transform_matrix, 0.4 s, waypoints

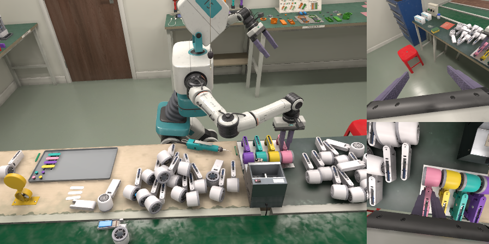R 453 -430 799, 0 0 -100, -100 0 0, 19. L 494 112 1043, 59 -38 -71, -54 -84 0, 128. Base. Camera 31 -1431 1752, -4 79 -61, 100 0 -6
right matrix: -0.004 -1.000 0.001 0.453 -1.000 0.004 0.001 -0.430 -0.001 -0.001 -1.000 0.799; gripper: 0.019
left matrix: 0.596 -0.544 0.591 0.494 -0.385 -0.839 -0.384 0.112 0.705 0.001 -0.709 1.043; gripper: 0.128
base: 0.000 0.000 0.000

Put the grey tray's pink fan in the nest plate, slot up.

right matrix: -0.005 -1.000 0.002 0.453 -1.000 0.005 0.001 -0.430 -0.001 -0.002 -1.000 0.798; gripper: 0.040
